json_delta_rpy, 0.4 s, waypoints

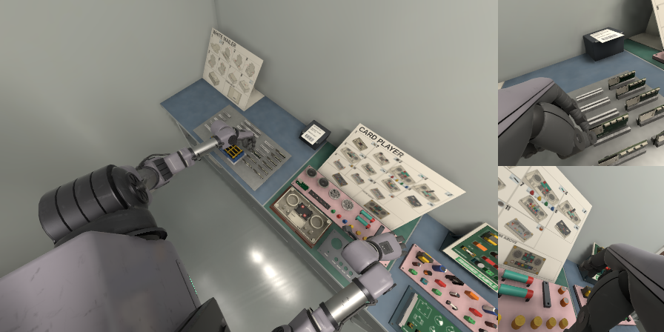R 619 -189 138, 34 -19 -92, 88 -27 38, 96, tips 15 -12 123, 26 105 124, 5 106 125, -16 106 122, -40 102 103. L 469 456 54, 8 -35 -93, -98 -20 -1, 0, tips 22 -37 124, 21 -52 124, 5 -36 73, -11 -33 67, -26 -32 63. Base. Camera 193 51 869, 23 36 -90, 84 -55 0

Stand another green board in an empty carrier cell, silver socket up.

{"right": {"position": {"x": 0.0, "y": -0.2, "z": 0.0}}, "left": {"position": {"x": -18.7, "y": 28.5, "z": 48.3}, "rotation": {"roll": 24.9, "pitch": 4.5, "yaw": -0.6}, "thumb": {"thumb_x": 0.7, "thumb_y": -8.9, "thumb_z": -3.0}, "index": {"index_x": -0.9, "index_y": 6.6, "index_z": -2.6}, "middle": {"middle_x": 0.0, "middle_y": 0.6, "middle_z": 0.3}, "ring": {"ring_x": -0.3, "ring_y": 0.3, "ring_z": -0.3}, "little": {"little_x": 0.4, "little_y": 0.3, "little_z": -0.7}}}
